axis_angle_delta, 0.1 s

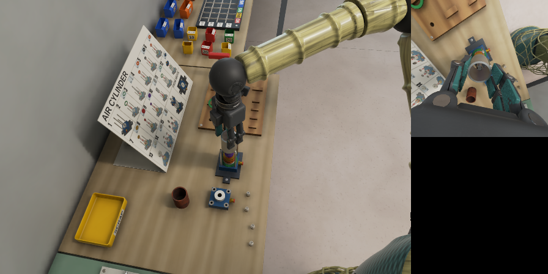R 646 -175 179, -1 0 -100, -90 43 1, 45. Base. Camera 403 275 921, 33 -46 -83, -86 -51 -7

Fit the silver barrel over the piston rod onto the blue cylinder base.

position: 0.0 -0.1 -2.5; rotation: 0.76 -0.55 -0.35 0.2; gripper: 3.6
base: 0.0 0.0 0.0
